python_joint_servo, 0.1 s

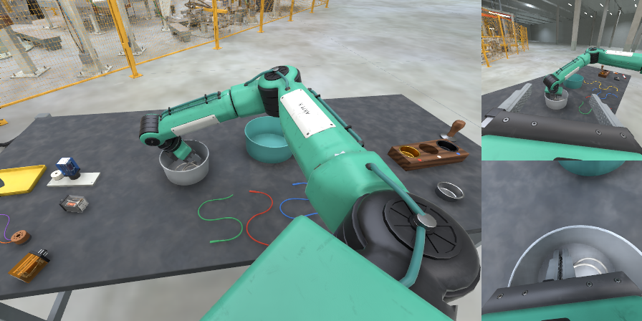R joints 92 38 -111 85 72 -97 -37, 647 -364 19, -5 -55 -83, -100 9 0, 4. L joints 45 21 -17 106 -79 70 -40, 582 54 317, 7 -99 -7, -99 -6 -13, 110. Torso joints 554. Camera 114 -59 551, 52 -52 -68, -71 -71 0
right.servo_j([1.607, 0.671, -1.939, 1.485, 1.265, -1.696, -0.642])
right.gripper.move(0.004)
left.servo_j([0.782, 0.369, -0.291, 1.859, -1.384, 1.221, -0.703])
left.gripper.move(0.110)
torso.move(0.554)

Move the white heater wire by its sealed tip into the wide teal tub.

right.servo_j([1.616, 0.674, -1.934, 1.488, 1.269, -1.706, -0.647])
right.gripper.move(0.000)
